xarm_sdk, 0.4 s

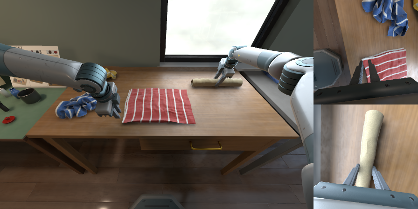R 863 -438 832, 32 0 -95, -95 0 -32, 47. L 508 190 890, 28 0 -96, 96 0 28, 20. Base. Head 0 45. Camera 137 0 1329, 70 0 -71, 0 -100 0
right.set_servo_cartesian([863.4, -437.7, 831.7, -161.6, -0.2, -90.1])
right.set_gripper_position(315)
left.set_servo_cartesian([508.0, 190.3, 889.5, 163.6, -0.1, 89.8])
left.set_gripper_position(130)
base.move(0.0, 0.0, 0.0)
head.move(0.1, 45.1)

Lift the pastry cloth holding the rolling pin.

right.set_servo_cartesian([859.4, -438.1, 849.5, -161.7, -0.2, -90.1])
right.set_gripper_position(248)
left.set_servo_cartesian([508.1, 190.1, 889.6, 163.6, -0.1, 89.8])
base.move(0.0, -0.1, 0.0)
head.move(0.1, 44.9)
